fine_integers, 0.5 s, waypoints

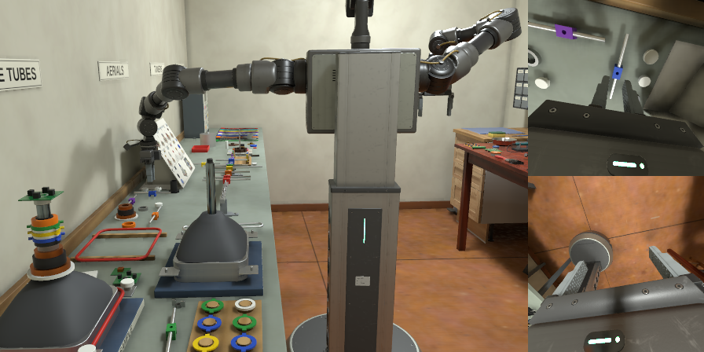R 398 -358 313, 0 0 -100, 11 -99 1, 110. L 235 801 78, -1 0 -100, 100 3 -1, 25. Base. Camera -1587 219 516, 97 6 -23, 6 -100 -2
39781,-35764,31282,31314,1799,19,11000,23466,80076,7754,-21807,-22563,87,2466,0,0,0

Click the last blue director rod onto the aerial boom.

39778,-35767,31274,31313,1800,17,11000,23757,79921,2474,-22044,-22335,35,2466,2,0,-2
